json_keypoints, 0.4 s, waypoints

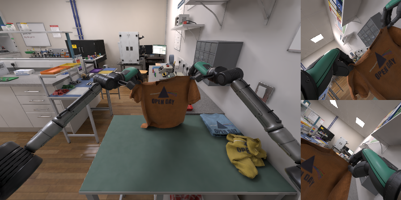R 722 -215 1259, 69 16 -71, 69 18 70, 0, tips 15 47 121, 21 58 126, 4 55 124, -12 51 122, -28 53 109. L 718 55 1232, 61 -35 -71, -61 36 -71, 0, tips 15 -49 121, 21 -59 127, 4 -54 125, -13 -48 122, -27 -50 109. Base. Head 0 26. Camera 104 0 1449, 89 0 -46, 0 -100 0
{"right": {"points": [639.5, -234.2, 1344.1, 714.9, -216.3, 1251.9, 728.6, -212.8, 1266.0], "thumb": [15.1, 46.6, 120.5], "index": [20.6, 58.5, 125.8], "middle": [3.8, 54.8, 124.4], "ring": [-12.4, 50.9, 122.0], "little": [-27.6, 52.8, 109.4]}, "left": {"points": [645.0, 97.2, 1317.3, 712.3, 58.5, 1225.2, 724.5, 51.3, 1239.3], "thumb": [14.8, -49.2, 121.0], "index": [21.4, -58.7, 127.3], "middle": [3.9, -53.9, 124.9], "ring": [-12.7, -48.2, 121.9], "little": [-27.3, -49.9, 108.9]}, "base": [0.0, 0.0, 0.000], "head": [0.000, 0.456]}

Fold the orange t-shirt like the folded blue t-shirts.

{"right": {"points": [606.1, -230.6, 1307.1, 681.2, -212.6, 1214.7, 695.0, -209.1, 1228.7], "thumb": [18.7, 64.8, 111.3], "index": [19.7, 39.6, 117.8], "middle": [4.3, 48.0, 121.2], "little": [-27.6, 53.3, 109.4]}, "left": {"points": [611.8, 101.7, 1287.7, 678.7, 62.9, 1195.4, 691.0, 55.7, 1209.5], "thumb": [19.2, -68.4, 109.8], "index": [19.7, -35.2, 117.8], "middle": [4.7, -46.3, 121.1], "little": [-27.2, -50.8, 108.9]}, "base": [-0.1, 0.0, 0.000], "head": [-0.001, 0.458]}
